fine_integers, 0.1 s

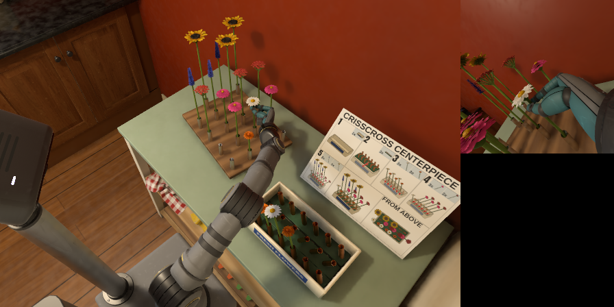R 650 331 173, -1 99 -17, 100 1 -2, 0, tips 13 29 105, 14 43 105, 5 36 59. Base. Camera 47 -222 1017, 38 44 -81, 75 -66 -1
65013,33070,17343,-13343,-13258,-10999,0,1268,2929,10506,1409,4291,10534,546,3627,5912,0,0,0

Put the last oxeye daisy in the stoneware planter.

65020,33089,17557,-13345,-13254,-11004,0,1354,3818,10284,1471,3899,10392,545,3637,5779,1,-5,0
